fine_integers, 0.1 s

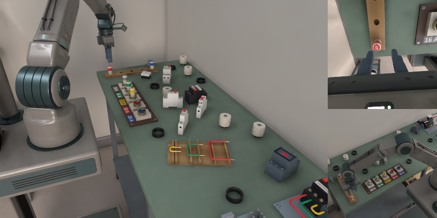R 328 553 903, 0 0 -100, 1 -100 0, 38. Base. Camera 136 -729 1378, 30 80 -52, 94 -35 0
32767,55322,90331,-31370,-147,69,3794,0,0,0

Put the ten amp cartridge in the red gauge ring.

32522,56592,88405,-31307,-159,47,3794,0,1,-1
